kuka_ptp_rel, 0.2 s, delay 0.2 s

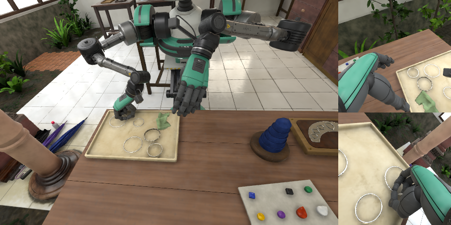R joints 93 53 -91 116 53 -111 131, 492 -257 4, 1 -1 -100, 31 -95 1, 0, tips 18 38 106, 20 52 108, 6 44 64, -10 42 58, -22 41 52. L joints 105 37 -75 105 68 -72 79, 571 -6 200, -1 -42 -91, -100 -1 2, 96, tips 15 12 123, 21 -106 124, 4 -106 125, -12 -107 122, -28 -104 102. Torso joints 162. Base. Camera 951 39 515, -70 -14 -70, -11 99 -9

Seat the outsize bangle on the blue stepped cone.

R: PTP_REL {A1 5.44, A2 0.82, A3 -3.27, A4 0.43, A5 3.26, A6 0.60, A7 -0.22}
R: GRIP(0.3)
